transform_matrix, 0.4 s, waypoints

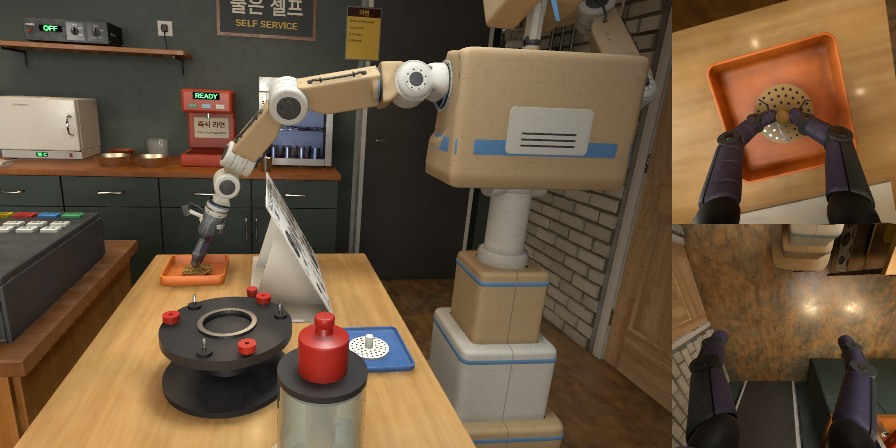R 385 -138 474, 0 0 -100, 0 100 0, 126, tips 0 -74 146, 0 74 147. L 101 812 41, 6 36 -93, 99 -16 0, 10, tips 0 12 146, 0 -14 146. Base. Camera -1052 566 480, 96 -11 -27, -10 -99 4
right matrix: -1.000 0.000 -0.002 0.385 0.000 1.000 -0.002 -0.138 0.002 -0.002 -1.000 0.474; gripper: 0.126; thumb: 0.000 -0.074 0.146; index: 0.000 0.074 0.147
left matrix: 0.151 0.987 0.059 0.101 0.919 -0.162 0.359 0.812 0.364 0.000 -0.932 0.041; gripper: 0.010; thumb: 0.000 0.012 0.146; index: 0.000 -0.014 0.146
base: 0.000 0.000 0.000

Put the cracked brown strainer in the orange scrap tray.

right matrix: -1.000 0.000 -0.001 0.385 0.000 1.000 -0.002 -0.139 0.001 -0.002 -1.000 0.474
left matrix: 0.151 0.987 0.061 0.101 0.916 -0.163 0.367 0.811 0.372 0.000 -0.928 0.030; gripper: 0.000; thumb: 0.000 0.001 0.140; index: 0.000 0.003 0.139
